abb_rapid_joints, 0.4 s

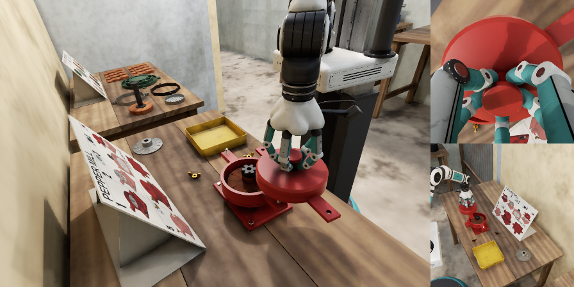R joints -51 34 94 0 52 49, 418 450 183, 0 0 -100, 100 4 0, 29, tips 0 -21 144, 20 -7 145, 14 18 145, -14 19 145, -22 -7 145. Torso joints 718. Camera 675 816 517, -20 -82 -54, -95 30 -10
MoveAbsJ [-51.5,34.0,94.1,-0.2,51.8,49.5], vmax, fine, tool0;
g_MoveTo 29.4;
Set_thumb [0.0,-21.2,144.2];
Set_index [20.3,-7.1,144.8];
Set_middle [13.8,18.3,144.8];
Set_ring [-13.8,19.4,145.4];
Set_little [-21.5,-7.0,145.1];
Set_torso [718.1];

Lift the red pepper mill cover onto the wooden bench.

MoveAbsJ [-60.1,39.7,84.8,0.1,55.5,63.6], vmax, fine, tool0;
g_MoveTo 14.8;
Set_thumb [0.0,4.0,126.8];
Set_index [-15.4,4.9,116.0];
Set_middle [-9.3,-11.6,116.4];
Set_ring [9.8,-12.8,115.5];
Set_little [15.1,5.5,114.6];
